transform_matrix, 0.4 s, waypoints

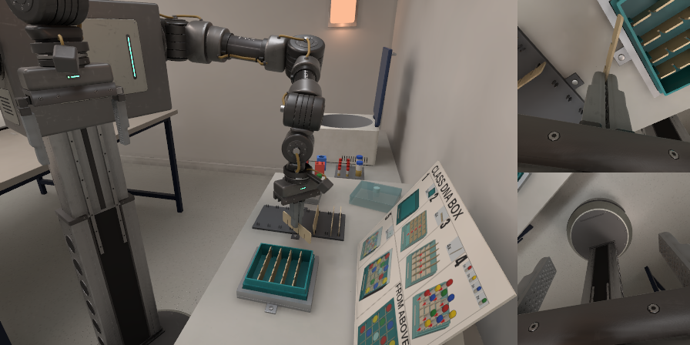R 380 -160 1242, 0 0 -100, -8 -100 0, 110. L 514 242 953, 0 0 -100, -37 -93 0, 1. Base. Camera 895 -341 1391, -60 70 -39, 76 65 -3
right matrix: 0.997 -0.079 -0.003 0.380 -0.079 -0.997 0.003 -0.160 -0.003 -0.003 -1.000 1.242; gripper: 0.110
left matrix: 0.928 -0.373 -0.002 0.514 -0.373 -0.928 -0.003 0.242 -0.001 0.004 -1.000 0.953; gripper: 0.001
base: 0.000 0.000 0.000

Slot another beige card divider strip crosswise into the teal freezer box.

right matrix: 0.997 -0.079 -0.003 0.380 -0.079 -0.997 0.004 -0.160 -0.004 -0.004 -1.000 1.242
left matrix: 0.985 0.172 -0.002 0.546 0.172 -0.985 -0.004 0.142 -0.002 0.004 -1.000 0.947; gripper: 0.000
